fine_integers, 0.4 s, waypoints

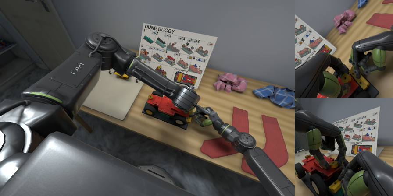R 442 -63 63, -5 85 -52, 89 27 37, 0, tips 21 44 80, 18 43 122, 6 43 75, -10 40 66, -22 39 60. L 442 -35 99, 0 1 -100, -96 30 1, 16, tips 14 -31 124, 23 -64 125, 6 -62 124, -10 -40 58, -21 -40 53. Base. Head 22 55. Camera 88 28 625, 53 22 -82, 38 -93 0
44161,-6254,6345,-11993,-20222,-10918,0,2088,4427,8038,1805,4314,12218,569,4309,7460,-979,4025,6623,-2240,3895,5960,44158,-3468,9873,-18617,25245,232,1635,1374,-3143,12383,2299,-6364,12470,645,-6193,12397,-1012,-4017,5794,-2138,-4003,5257,0,0,0,3884,9547

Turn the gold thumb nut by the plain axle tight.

44054,-6483,5772,-12189,-20195,-10774,0,2091,4375,7974,1912,3569,11917,592,4356,7492,-977,4026,6614,-2239,3896,5952,44235,-3726,9885,-13360,28453,109,178,1651,-4406,12026,2230,-5764,12304,642,-5923,12300,-990,-4220,5607,-2096,-4121,5120,1,-17,-3,3762,9519
